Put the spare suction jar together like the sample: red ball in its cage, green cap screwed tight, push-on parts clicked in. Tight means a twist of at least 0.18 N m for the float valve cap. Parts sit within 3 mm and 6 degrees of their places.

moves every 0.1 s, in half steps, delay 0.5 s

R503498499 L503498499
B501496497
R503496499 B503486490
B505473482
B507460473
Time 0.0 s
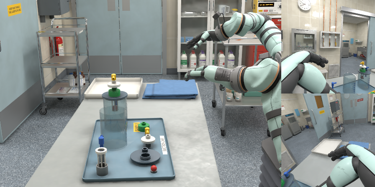C518 R550572619417555488490507599081t513490603i518589604m503590605e629557660 L543572496481554582593537497081t513510603i518411604m503411605e590616416

B509450466
B510444462
B511442461
B510443462
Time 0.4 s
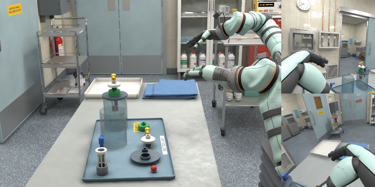C518 R551571623417555490492506599081t513490603i518589604m503590605e631557663 L542573500483553583593537496081t513510603i518411604m503411605e588616420

B509448465
B508456470
B506467477
B504480486
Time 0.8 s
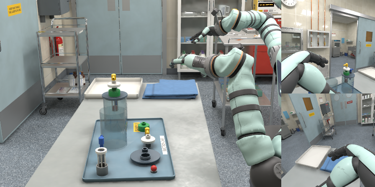C518 R558572658416555498502507600081t513490603i518589604m503590605e641558685 L536573537491554583592537486081t513510603i518411604m503411605e574615447

hold
hold
hold
hold
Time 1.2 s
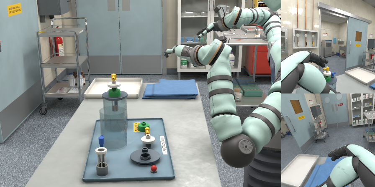C518 R569572691417555507513507599081t513490603i518589604m503590605e656557711 L534572573500555584590537476081t513510603i518411604m503411605e562616482

hold
hold
hold
hold
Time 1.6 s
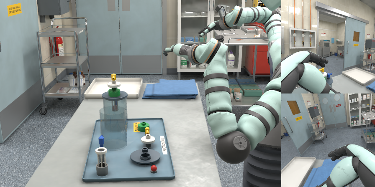C518 R570571691417555508514506599081t513490603i518589604m503590605e657556713 L534573574501554584590537475081t513510603i518411604m503411605e562616485

hold
hold
Ri500501500
Rt500496499i500505498m500502499
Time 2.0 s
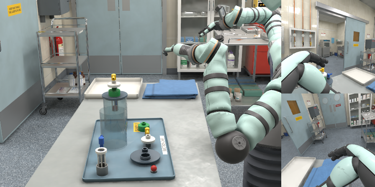C518 R570572693417555508514507599081t513490603i518589604m503590605e658557713 L534573575501554584590537475081t513510603i518411604m503411605e561616485

Rt500489494i500512493m500509495
Rt498484490i500518488m500516490
Rt498484488i500517487m500517488
Rt498489491i500512490m500513490
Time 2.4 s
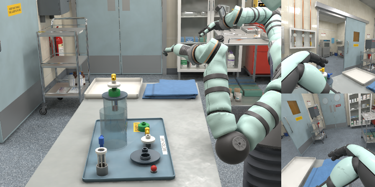C518 R570572692417555508514507599081t513490603i518589604m503590605e658557713 L534573574501554584590537475081t513510603i518411604m503411605e561616485

Rt499494494i500506494
Rt502497497i500502498
hold
R502504501496502502500 L499502497497500501500t500497501i500503501m500504500
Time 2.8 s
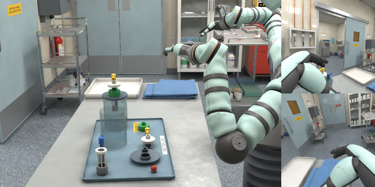C518 R570572692417555508514507599081t512478597i518602598m503601599e658557713 L534573574501554584590537475081t513510603i518411604m503411605e561616485

R500522512485506505500 L489520491490498501500t500491501i500509501m500509500
R497542521472508512500 L474540485483496502500t500488501i500511501m500512500
R494564531460514521500 L462558478474494501500t500488500i500512500m500512500
R489582540453518526500 L453572473467492502500t500492501i500504501m500502500e517508487
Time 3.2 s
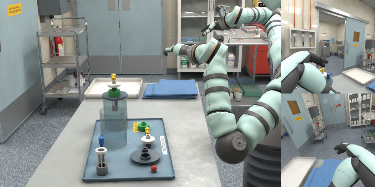C518 R570572692417555508514507599081t512469589i518610590m503610591e658557713 L534573574501554584590537475081t513510603i518411604m503411605e561616485

R486590540452520527500 L453578470464492502500t499500500i500499500m500501500
R481594537454522531500 L455580467464494502500t500498500i500499500m500501500
R471594530464524535500 L457582463462494501500t501478497i500514499m500509499
R462590517476524537500e478546506 L459580460462496501500t503458490i499527497m500515498e509502492
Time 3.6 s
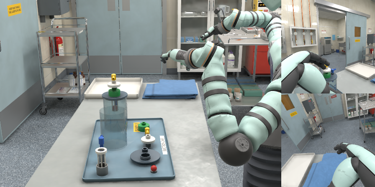C518 R569579695413550504518523596081t513469589i518610590m503610591e659562714 L530580572499562578590535473067t513501605i518421606m503420605e563616484

R446578501491516539500e453592505 L458582457461498500500t500503499i500499499m500501500e507504495
R429562479507500539500 L461582456462498499500t499513501i500495500m500499501e505502496
R420538458520478533500 L463582456460498498500t499523503i501488500m500495501e505500496
R420516447528462528500 L467580453460500498500t500512501i500494500m500497500e501500498
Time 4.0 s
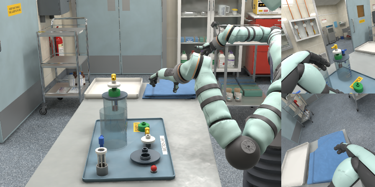C518 R564599704405530504522559578081t513469589i518610590m503610591e664579716 L519598564495581559591528469060t513496605i518423606m503424605e567618480

R426498443532452525500 L473576452463502497500i500496500
R432492442533448524500 L476570454465502496500m500498500
R435486441533448524500 L482552464472502496500
R436484442533448524500 L488534477480502498500
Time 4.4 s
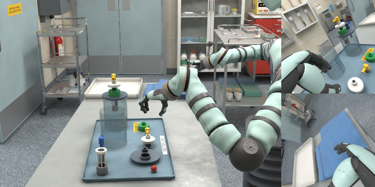C518 R548615701400500505504564576081t513469589i518610590m503610591e653604716 L509620553496596529592515463046t513489604i518430605m503429605e569618478

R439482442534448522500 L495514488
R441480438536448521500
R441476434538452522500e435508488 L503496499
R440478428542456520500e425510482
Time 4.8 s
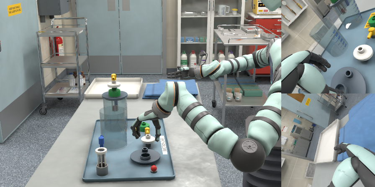C518 R534615689405486472469546583081t513469589i518610590m503610591e647608715 L503635543499600506592503460055t513495605i518427605m503427605e570618478

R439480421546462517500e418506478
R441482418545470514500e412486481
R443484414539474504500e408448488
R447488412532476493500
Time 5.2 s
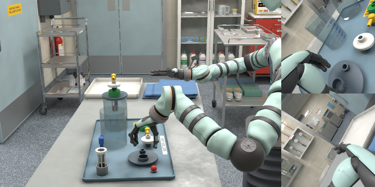C518 R521612674426484435433517572081t513469589i518610590m503610591e637611713 L502638541500600500591500459056t513495605i518427605m503427605e569618478

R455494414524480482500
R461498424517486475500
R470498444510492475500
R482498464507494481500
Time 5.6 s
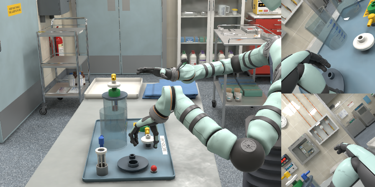C518 R508610655448500415415489552081t513469589i518610590m503610591e620612709 L502638541500600500591500459056t513495605i518427605m503427605e570618478

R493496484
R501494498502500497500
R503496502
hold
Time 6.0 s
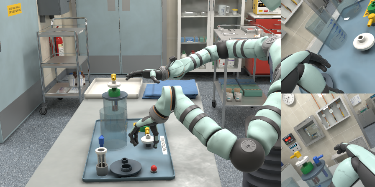C518 R499611636462520410407494537081t513469589i518610590m503610591e601592705 L502638541500600500591500459056t513495605i518427605m503427605e570618478

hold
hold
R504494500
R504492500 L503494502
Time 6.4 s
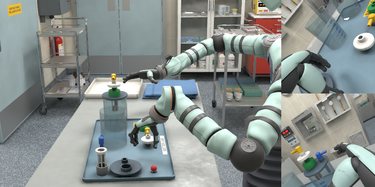C518 R497611633465524409407500536081t513469589i518610590m503610591e595583701 L502638541500600500591500459056t513495605i518427605m503427605e570618478

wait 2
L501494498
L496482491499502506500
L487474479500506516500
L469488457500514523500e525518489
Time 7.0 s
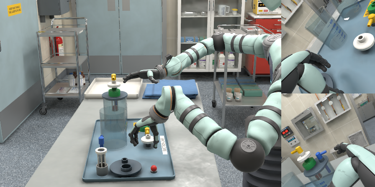C518 R498611633465524409407500536081t513469589i518610590m503610591e595582701 L502638541500600500591500459056t513495605i518427605m503427605e570618478

L453506438498520524500
L443516430496524502500
L443520435497522477500
L462524457498514476500
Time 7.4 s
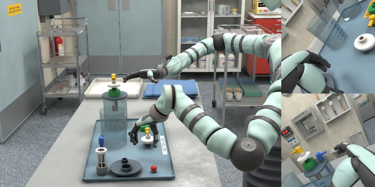C518 R497611633465524409407500536081t513469589i518610590m503610591e595582701 L501636539496600500591503458056t513495605i518427605m503427605e571617476

L483526481498506487500
L497516494499502495500
L503502499
hold
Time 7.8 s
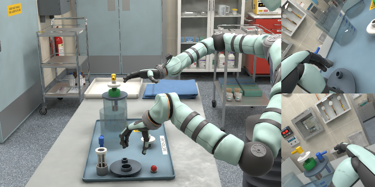C518 R498610633465524409407500536081t513469589i518610590m503610591e595582701 L490638526490600500583508444056t513495605i518427605m503427605e571616475

hold
L501510503499502502500t500498500i500503500m500503500
L501520503t500492500i500508500m500508500
L503520502500502500500t500489500i500512500m500512500
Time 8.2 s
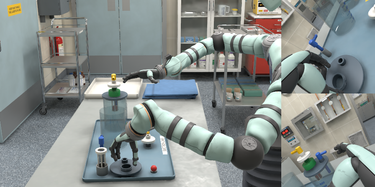C518 R497611633465524409407500536081t513469589i518610590m503610591e595582701 L486643522501600500580500440056t513495605i518427605m503427605e569616477

L503516502t500489500i500512500m500512500
L502508501t500490500i500512500m500512500
Li500505500m500505500
L503498499t500500499i500501500m500500499
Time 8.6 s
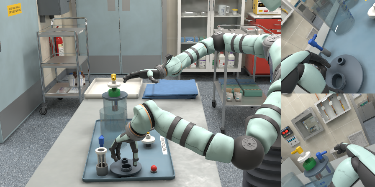C518 R497611633465524409407500536081t513469589i518610590m503610591e595582701 L486645522500600500580500440053t513494605i518428605m503428605e569617478

Lt500494499i500504499m500502499
Lt500487497i500508498m500504498
Lt501484496i500511497m500506498
hold
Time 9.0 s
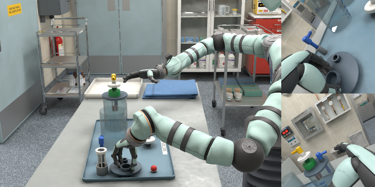C518 R498611633465524409407500536081t513469589i518610590m503610591e595582701 L486648522500600500579500439032t513484605i518440606m503440605e569618478

L502492501t501484496i499512497m500507498
L503472502
L508446502e492482498
L516420500
L521400503
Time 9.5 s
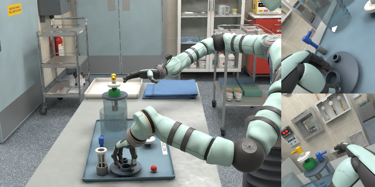C518 R498611633465524409407500536081t513469589i518610590m503610591e595582701 L486648522500600500579500439029t513483604i518441605m503440605e569618478

L519396518500502500500
L509400536500504500500
L492418562500506500500
L475438583500508500500
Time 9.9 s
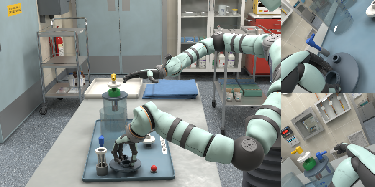C518 R497611633465524409407500536081t513469589i518610590m503610591e595582701 L487643522500600500579500439029t513483604i518442605m503441605e569616477

L466450594500508500500e433484577
L465454596500508500500
L467456597502508501500
L468456595502508501500
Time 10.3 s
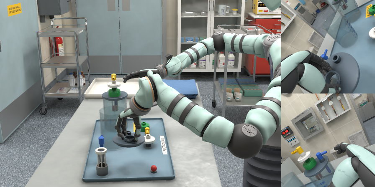C518 R498611633465524409407500536081t513469589i518610590m503610591e595582701 L490622526500600499579500438029t513483604i518442605m503441605e565604475

L469456593500508500500
L470462587499508502500
L478488561
L489512535502502501500
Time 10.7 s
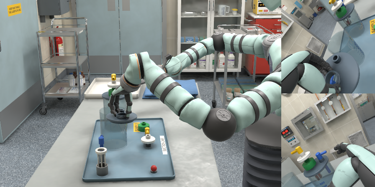C518 R497611633465524409407500536081t513469589i518610590m503610591e595582701 L482610545501600499575499434029t513483604i518442605m503441605e551599489

L496512514
L502502501t500483496m501506499
L504498498501500503500
hold
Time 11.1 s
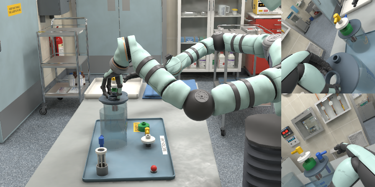C518 R498611633465524409407500536081t513469589i518610590m503610591e595582701 L475602565501600498571498429029t513483604i518442605m503441605e541591508

hold
L505514499503496499500t501480495i500514496m500508497
L509530496507490500500t502470490i499520493m500512496
L507534495506490501500t503468488i499522492m501513495
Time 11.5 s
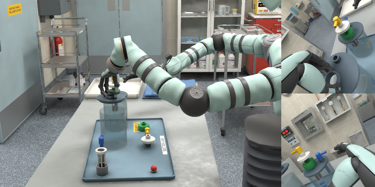C518 R497611633465524409407500536081t513469589i518610590m503610591e595582701 L473604570501600499570498428029t513483604i518442605m503441605e540591513

L505530496t503467488i499522492
L504522498
L503512502
L503508502t504466487m500513495
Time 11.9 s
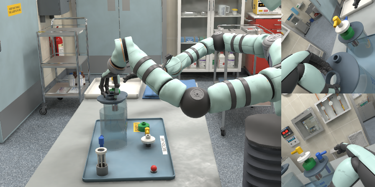C518 R498611633465524409407500536081t513469589i518610590m503610591e595582701 L473605570500600500571499429029t512483604i518442605m503441605e540593512

L503508499
L503510499498500499500
L503514499496500500500t506466487
L503522499
